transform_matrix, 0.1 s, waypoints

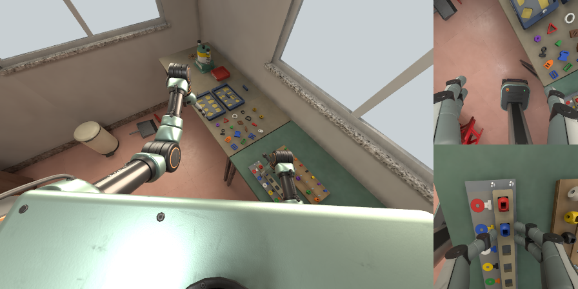R 378 -274 41, 4 -4 -100, 57 -82 6, 27, tips 0 -23 146, 12 21 147, -12 21 147. L 599 165 261, 0 0 -100, 0 -100 0, 126, tips 0 75 145, 12 -74 147, -12 -74 147. Base. Camera 118 3 852, 47 2 -88, 5 -100 0
right matrix: 0.823 0.566 0.039 0.378 0.568 -0.822 -0.040 -0.274 0.010 0.055 -0.998 0.041; gripper: 0.027; thumb: 0.000 -0.023 0.146; index: 0.012 0.021 0.147; middle: -0.012 0.021 0.147
left matrix: 1.000 0.000 -0.002 0.599 0.000 -1.000 0.000 0.165 -0.002 0.000 -1.000 0.261; gripper: 0.126; thumb: 0.000 0.075 0.145; index: 0.012 -0.074 0.147; middle: -0.012 -0.074 0.147
base: 0.000 0.000 0.000

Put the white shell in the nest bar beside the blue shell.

right matrix: 0.816 0.577 0.032 0.378 0.578 -0.815 -0.040 -0.274 0.003 0.052 -0.999 0.047; gripper: 0.026; index: 0.012 0.022 0.147; middle: -0.012 0.021 0.146
left matrix: 1.000 0.000 -0.001 0.599 0.000 -1.000 0.000 0.165 -0.001 0.000 -1.000 0.261
